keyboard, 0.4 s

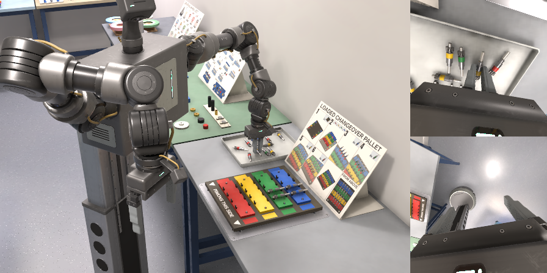R -116 646 820, 0 100 0, -52 0 -85, 110. L 214 1077 1794, 0 100 0, -94 0 -34, 13. Base. Camera 1107, -1 49 87, 100 1 0

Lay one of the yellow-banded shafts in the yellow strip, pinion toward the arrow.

L> a5 r47 s89 q20 x6
